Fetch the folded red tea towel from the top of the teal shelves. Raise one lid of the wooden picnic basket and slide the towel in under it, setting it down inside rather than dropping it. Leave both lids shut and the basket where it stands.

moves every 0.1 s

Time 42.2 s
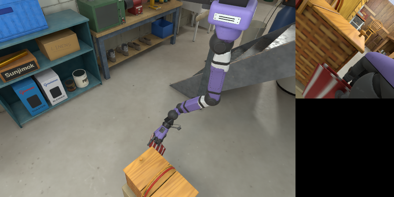C545 R519794427483597480436474428005t518539620i521560622m502557623r483642592l473553607e601701453

R493513494500496500500
R498505497
hold
hold
hold
R500500499
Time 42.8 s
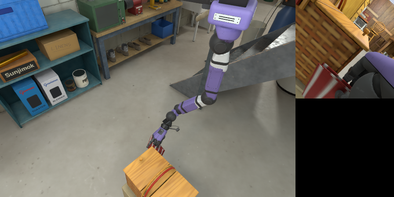C545 R518796426483597480437474427005t518539620i521560622m502557623r483642592l473553607e596701455

R501502497
R501503496
R501503495
R501503495
R501504495
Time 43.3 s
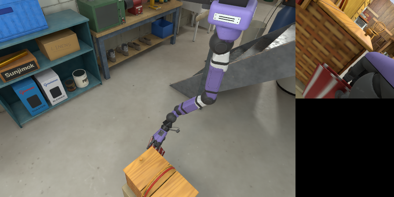C545 R518798424483597480437474427005t518539620i521560622m502557623r483642592l473553607e596701456

R502503495500501500500
R501502496
R503502495
R503502495
R503501495
